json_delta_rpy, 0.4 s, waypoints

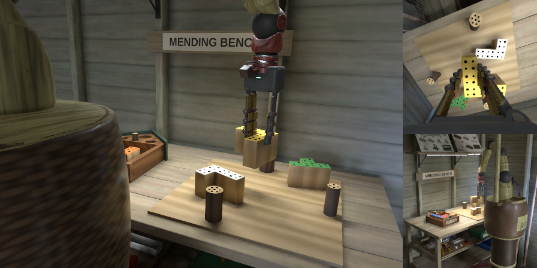R 540 -255 1043, 0 0 -100, 28 96 0, 38. Base. Camera -205 -421 1240, 88 39 -26, 41 -91 3

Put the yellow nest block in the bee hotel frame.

{"arm": {"position": {"x": 31.8, "y": 116.8, "z": 0.0}, "rotation": {"roll": 0.2, "pitch": -0.3, "yaw": 28.5}, "grip": 0.22}, "base": {"forward": -0.1, "left": 0.0, "turn_left": 0.0}}
